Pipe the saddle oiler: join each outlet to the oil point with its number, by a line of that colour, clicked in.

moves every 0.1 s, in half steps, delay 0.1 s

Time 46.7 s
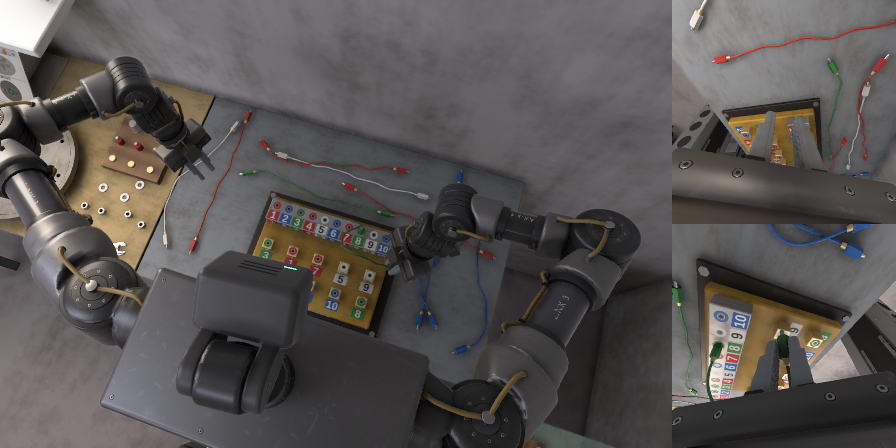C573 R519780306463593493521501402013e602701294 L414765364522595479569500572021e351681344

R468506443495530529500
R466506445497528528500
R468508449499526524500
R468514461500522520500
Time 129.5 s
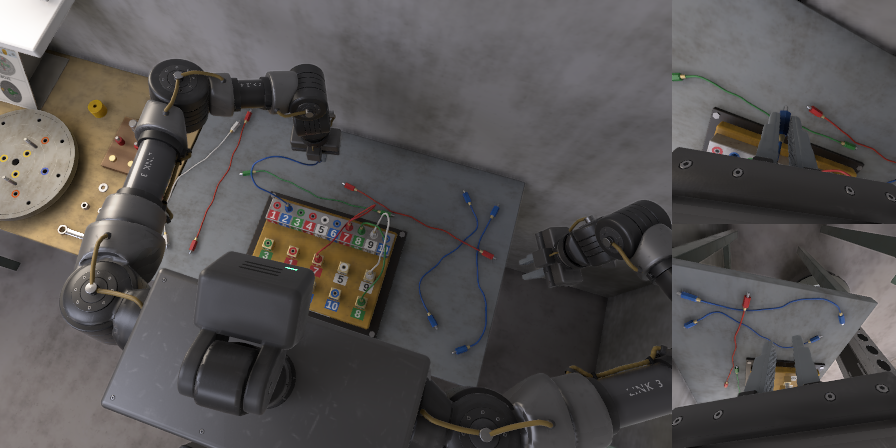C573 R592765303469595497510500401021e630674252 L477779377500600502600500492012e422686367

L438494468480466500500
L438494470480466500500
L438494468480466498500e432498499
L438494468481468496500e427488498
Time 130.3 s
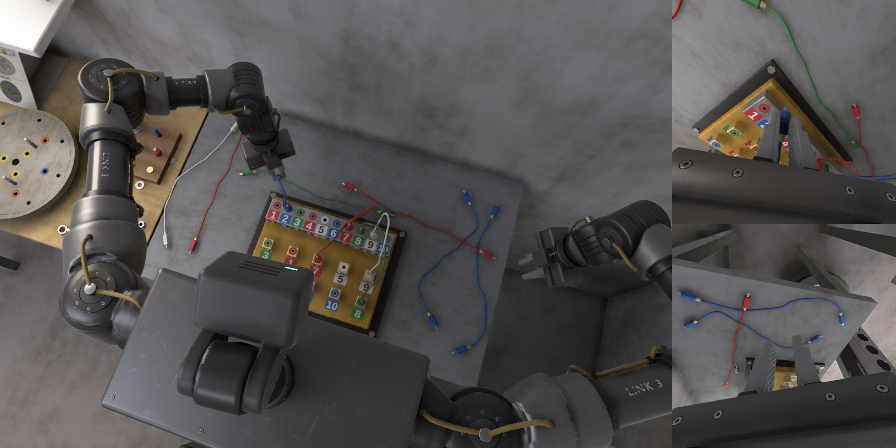C573 R592765303469595497510500401021e630674252 L450777363512596476590500543012e391685365

L460502444485466492500
L469504433485466490500
L474506426485466490500
L476506424487464489500
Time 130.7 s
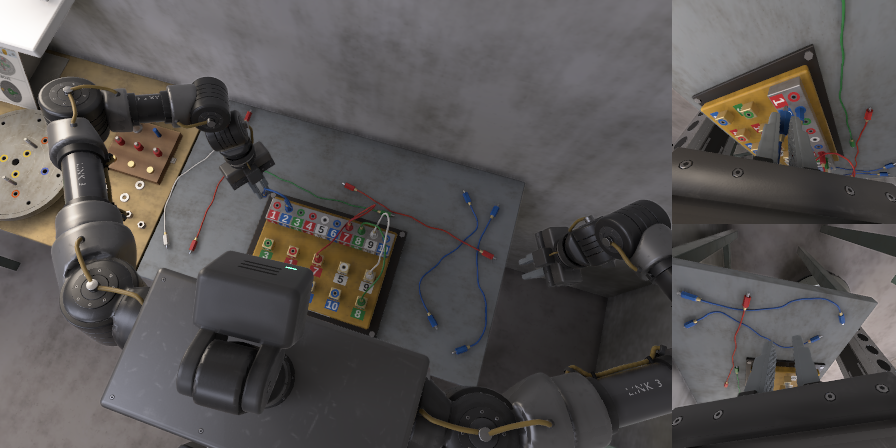C573 R592765303469595497510500401021e630674252 L445778351523593471579500561012e374690358

L477508422487464489500
L477508422489464487500
L478508424491466487500
L475508422491464487500
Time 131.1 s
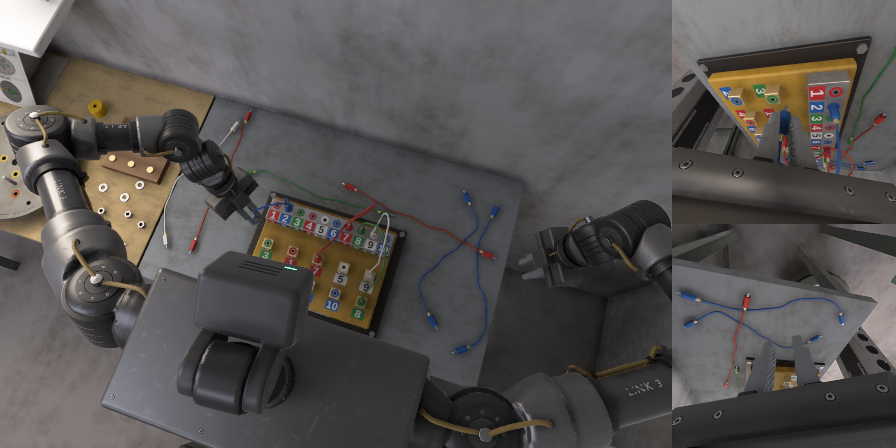C573 R592765303469595497510500401021e630674252 L440779335538588472560499580012e357694346

L477508422491466487500
L480508426493468487500
L485510431493470487500
L494518446495476488500
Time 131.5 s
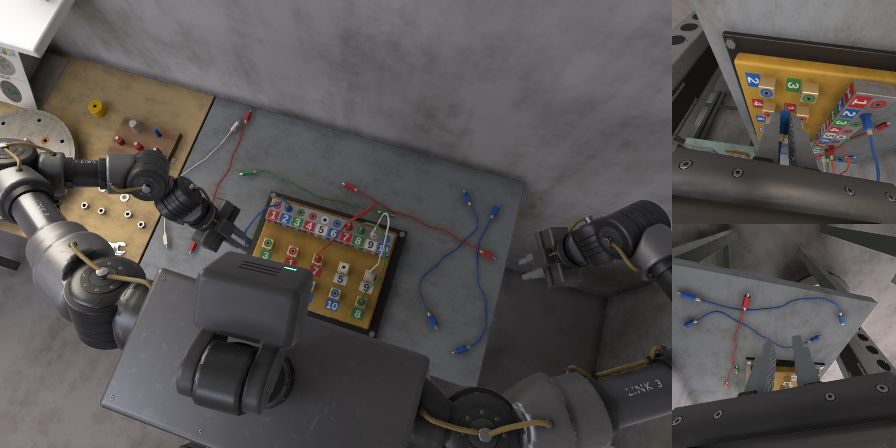C573 R592765303469595497510500401021e630674252 L436782318553582478538500592012e344697333

L506524459497482492500
L518528476
L523530485500496498500
L519524492
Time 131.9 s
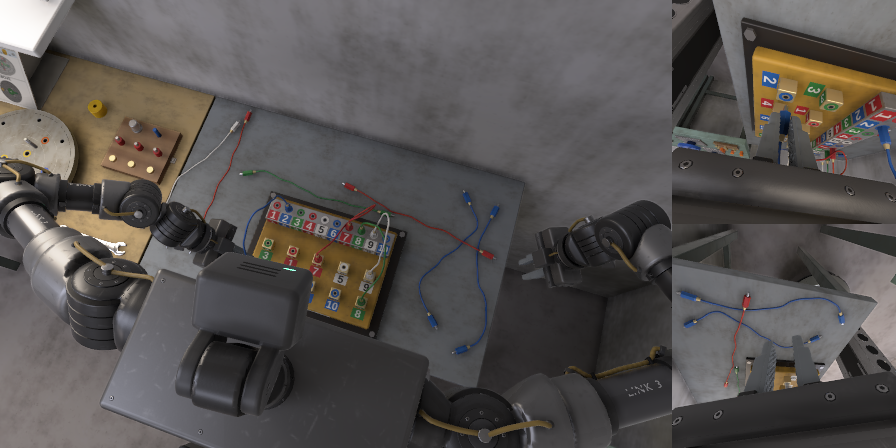C573 R592765303469595497510500401021e630674252 L439787314557580481532500595012e344702330

L512516495
L506506497
hold
hold
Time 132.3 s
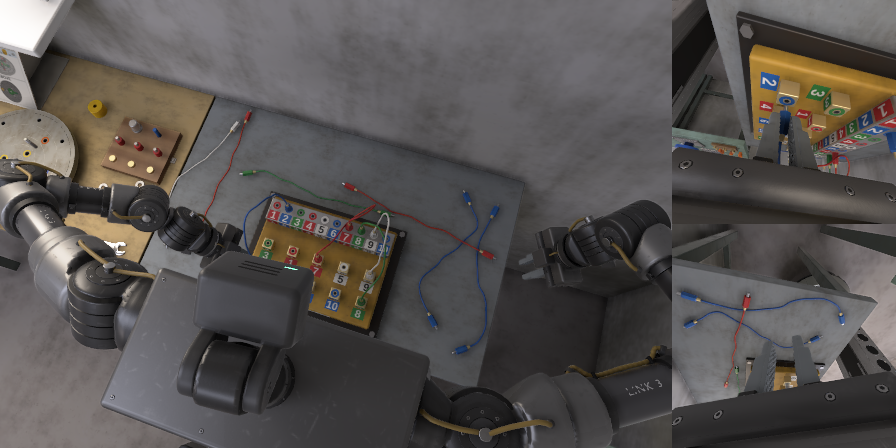C573 R592765303469595497510500401021e630674252 L440789313557580481532500595012e345704330

hold
hold
L498504500
L498510500
L498512498
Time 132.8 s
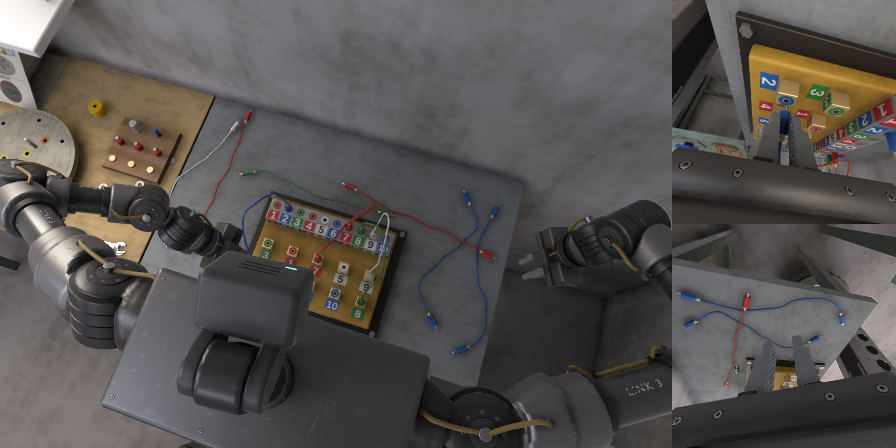C573 R592765303469595497510500401021e630674252 L440789313557580481532500595012e345704330

L500512498
L500514500
L500516500
hold
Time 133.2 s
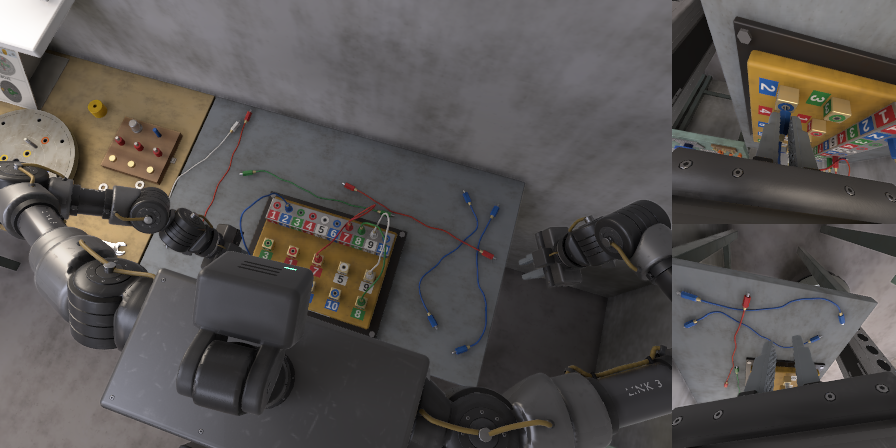C573 R592765303469595497510500401021e630674252 L440792313557580481532500595012e345706330

L498510500
hold
hold
L500514500
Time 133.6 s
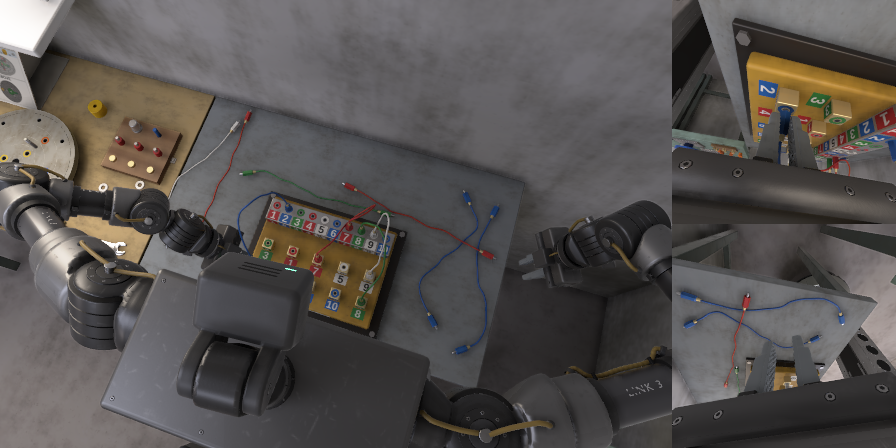C573 R592765303469595497510500401021e630674252 L440792313558579481532500595012e345706329

L500518500
L500522500
L500522500
L500520500
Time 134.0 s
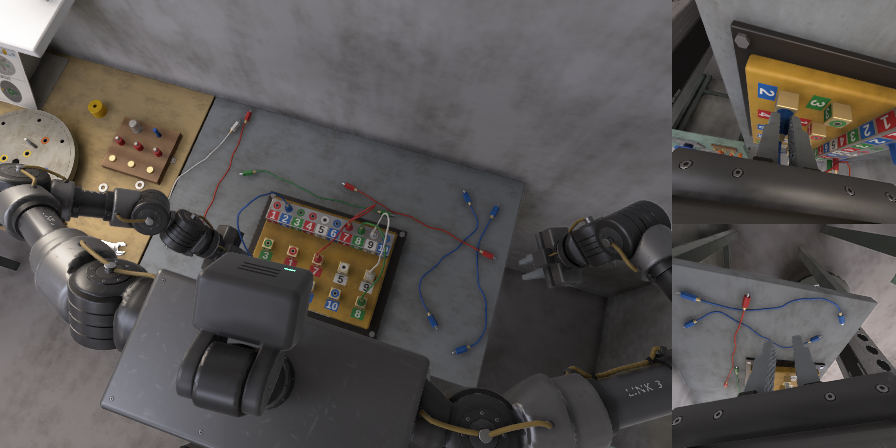C573 R592765303469595497510500401021e630674252 L440793313558579481532500595012e345706329

hold
hold
L500510500
L498500500
L498498500
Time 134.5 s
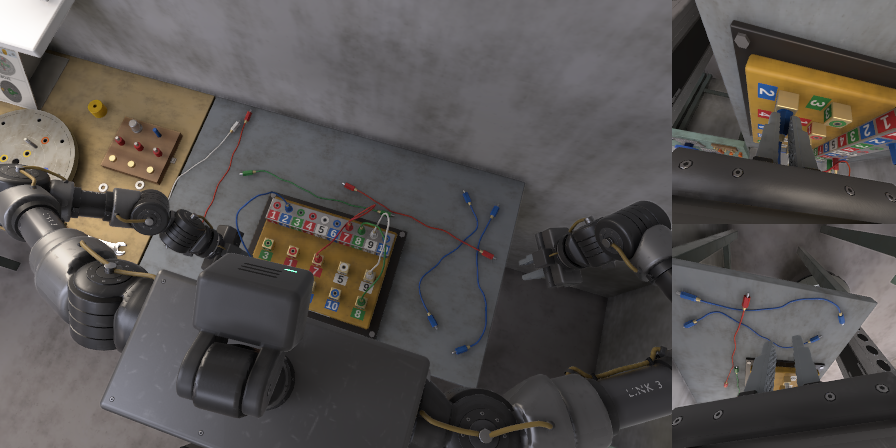C573 R592765303469595497510500401021e630674252 L440793313558579481532500595012e345706329

hold
hold
hold
hold
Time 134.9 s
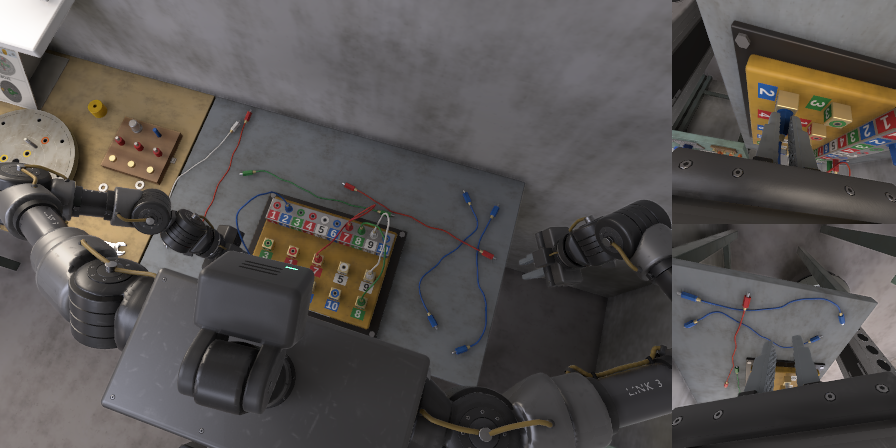C573 R592765303469595497510500401021e630674252 L440793313557580481532500595012e346706330

L500500500500500502510
hold
L500502500
hold
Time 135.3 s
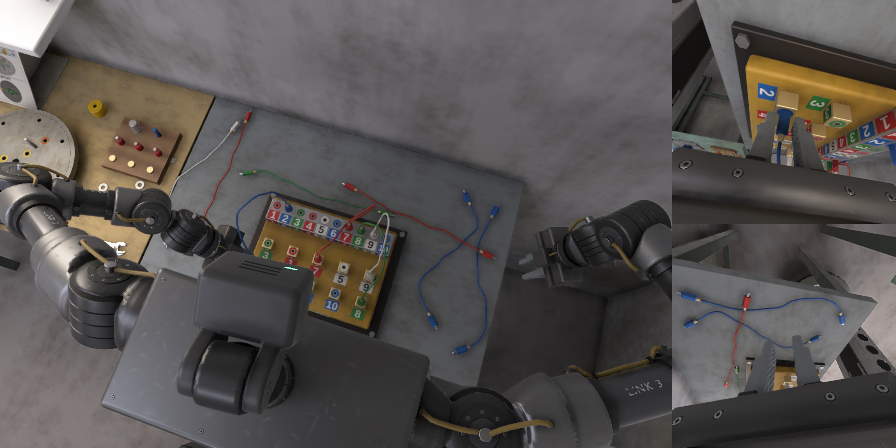C573 R592765303469595497510500401021e630674252 L440793313557580481532500595022e346706330

hold
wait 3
R498502504502502496505 L496494500
R497506508501504492500 L490486503e492482503
R494512515500508486500 L485474506
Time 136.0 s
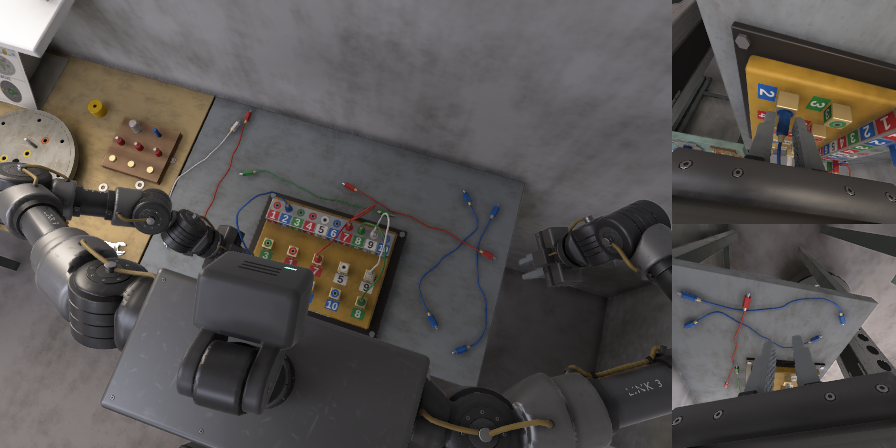C573 R592766303471596498510500400024e630674253 L440793313557580481532500595022e345705330

R490518521502514478500 L477464509
R487522526501518472500 L469456511
R485524528501518468500 L463452514
R487524528499518468500 L451456515
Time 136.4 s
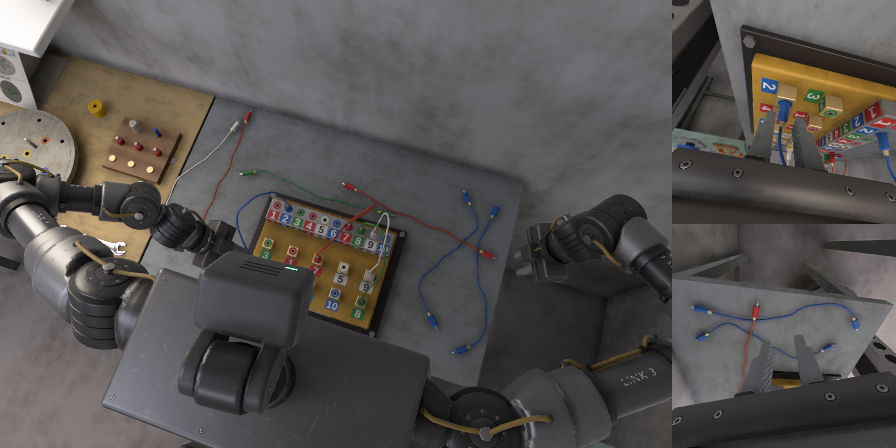C573 R590769308487599500499500400026e627676263 L435785315557580481532500595022e339697327

R487524526499520468500 L444464522500502500500
R488524521497520468500 L441472535500504502500
R488524519497520468500e446500598 L447478552503510506500
R490526517495520468500e435496604 L461484571503516510500
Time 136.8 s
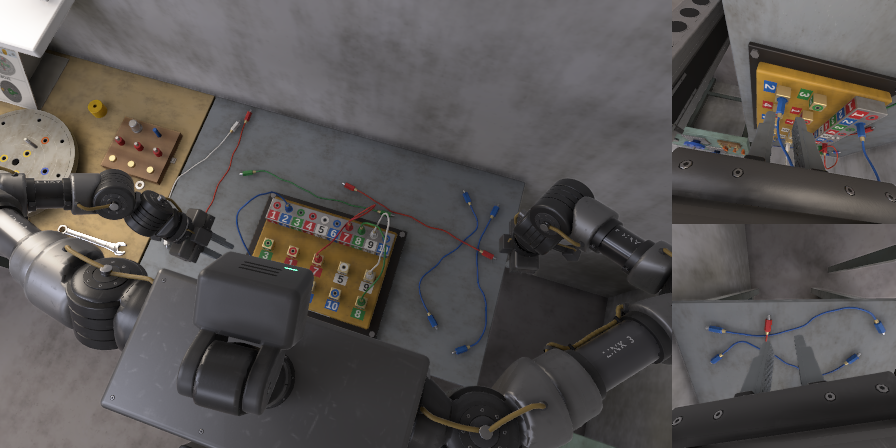C573 R587774313510600499486500401026e618678280 L423777321555581480534500594022e333687322

R490526519493520469500e423494607 L475486587505522513500
R488528519491520469500e411502606 L484484598508526517500
R488528521491520469500e404506599 L489482602510528519500
R486530522491520469500e395516592 L489478602512530521500
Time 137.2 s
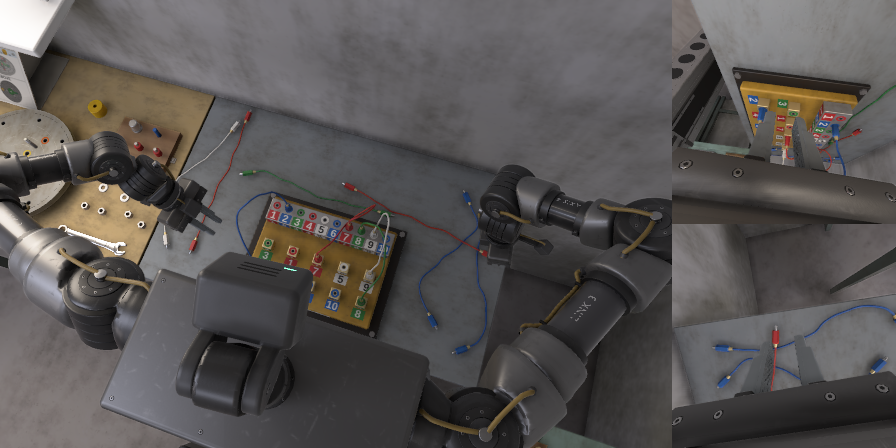C573 R585781317533594489470500405026e601678302 L417774341542588476551500586022e340686331

R482532524489520469500e388526582 L489472600512530521500
R481534526489520471500e381536573 L485470588512526517500
R481536530489520471500e383548557 L488470576512522515500
R483538526487518473500e390560540 L490476553509516511500
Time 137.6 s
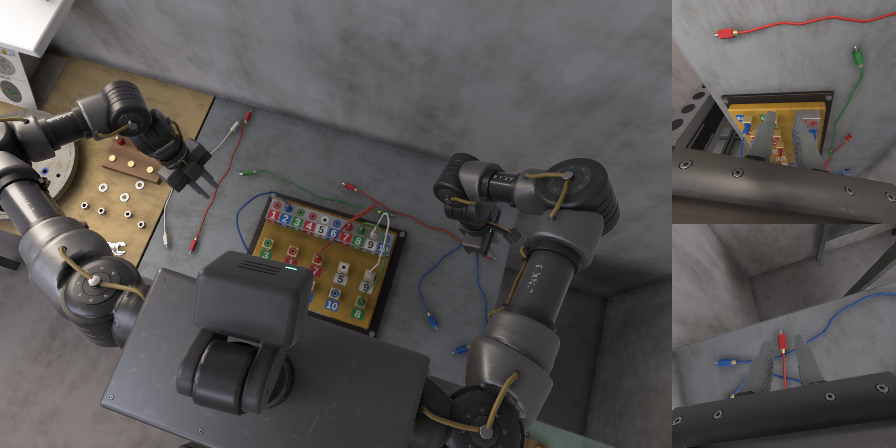C573 R581787322548585478458500409026e577685317 L415768358528593477564500577022e349683342

R484538520487516477500e396562527 L493480533507510507500
R489540513492512485500e413552517 L497490512
R493538509497508490500e438544507 L500496502502502502500
R500528504e468532501
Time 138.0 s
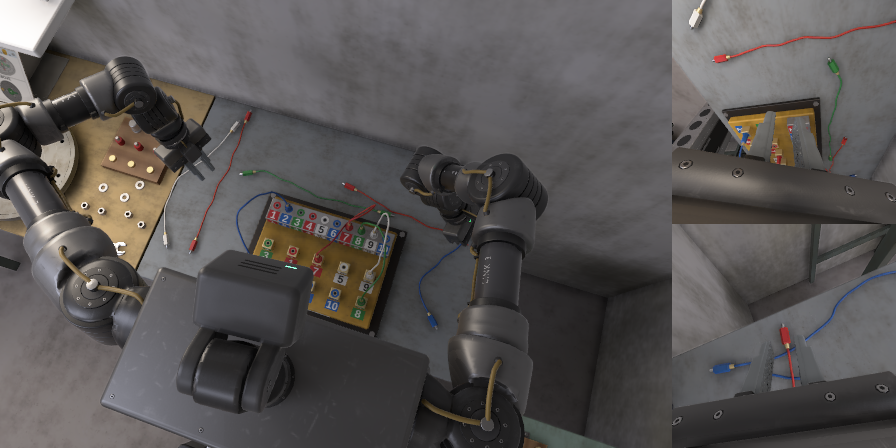C573 R578795326556575466448500414026e559696321 L414765364523595479569500572022e351682344

R502522502
R502512500
R502504500 L500500500
hold
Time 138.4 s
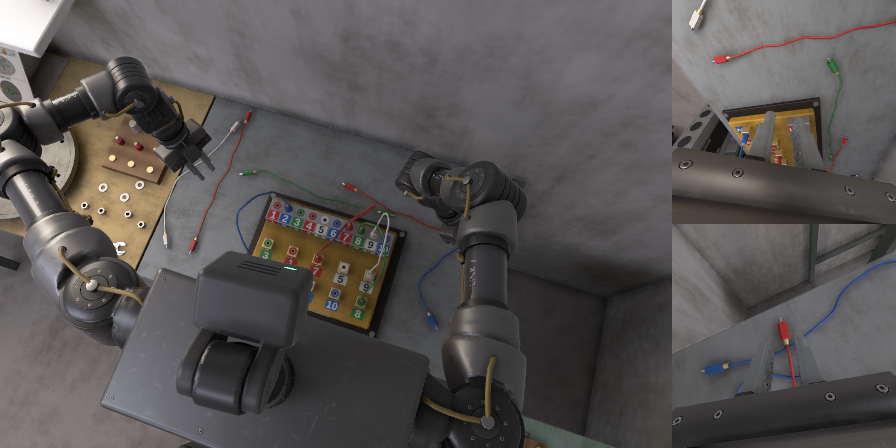C573 R579799326557575465448501415026e557699320 L414765364522595479569500572022e351682344

hold
hold
R510508495498498500500
R521516490498496500500
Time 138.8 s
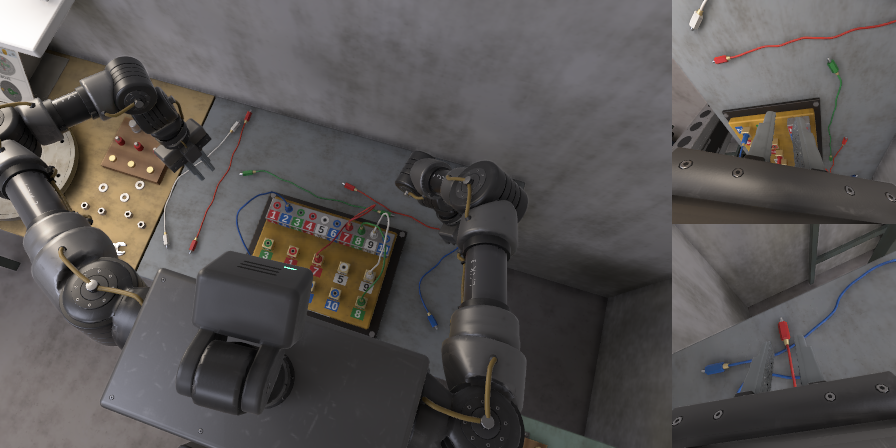C573 R579799326557575466448501415026e558699320 L413765364522595479569500572022e351682344

R530528483500496500500
R534534480500494500500
R526536483
R515530492
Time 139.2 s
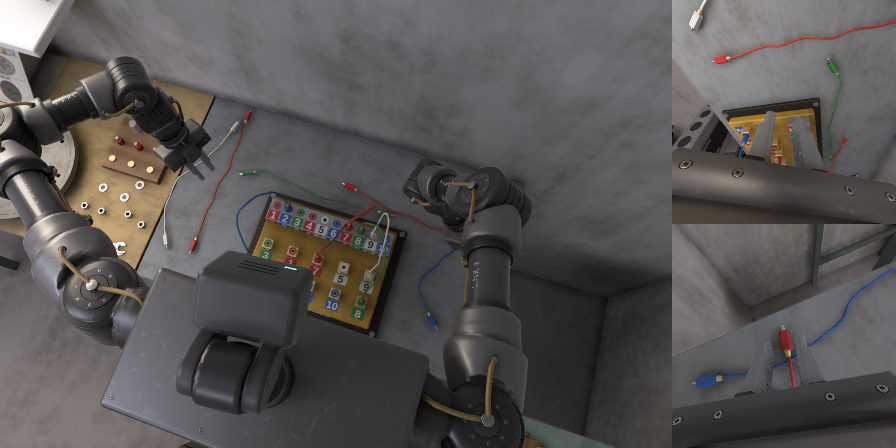C573 R585806323558574467451500413026e561704318 L414765364522595479569500572022e351682344

R506526497
R502518500
hold
hold
